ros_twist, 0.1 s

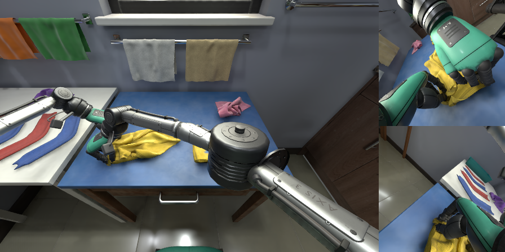R 449 302 768, 0 1 -100, -15 99 1, 0, tips 14 36 125, 21 50 126, 4 51 126, -12 47 122, -27 49 110. L 564 321 769, -1 -1 -100, -17 99 -1, 0, tips 17 -46 124, 23 -61 126, 2 -49 125, -12 -48 122, -28 -50 109. Base. Head 0 33. Camera 180 0 1219, 70 0 -71, 0 -100 0

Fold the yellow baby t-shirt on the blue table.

right_twist: {linear: {x: 0.000, y: 0.000, z: 0.000}, angular: {x: 0.00, y: 0.00, z: 0.00}}
right_gripper: {position: 0.000}
right_thumb: {thumb_x: 0.000, thumb_y: 0.000, thumb_z: 0.000}
right_index: {index_x: 0.000, index_y: 0.000, index_z: 0.000}
right_middle: {middle_x: 0.000, middle_y: 0.000, middle_z: 0.000}
right_ring: {ring_x: 0.000, ring_y: 0.000, ring_z: 0.000}
right_little: {little_x: 0.000, little_y: 0.000, little_z: 0.000}
left_twist: {linear: {x: 0.000, y: 0.000, z: 0.000}, angular: {x: 0.00, y: 0.00, z: 0.00}}
left_gripper: {position: 0.000}
left_thumb: {thumb_x: 0.000, thumb_y: 0.000, thumb_z: 0.000}
left_index: {index_x: 0.000, index_y: 0.000, index_z: 0.000}
left_middle: {middle_x: 0.000, middle_y: 0.000, middle_z: 0.000}
left_ring: {ring_x: 0.000, ring_y: 0.000, ring_z: 0.000}
left_little: {little_x: 0.000, little_y: 0.000, little_z: 0.000}
cmd_vel: {linear: {x: 0.000, y: 0.000}, angular: {z: 0.00}}
head: {pan: 0.00, tilt: 0.00}
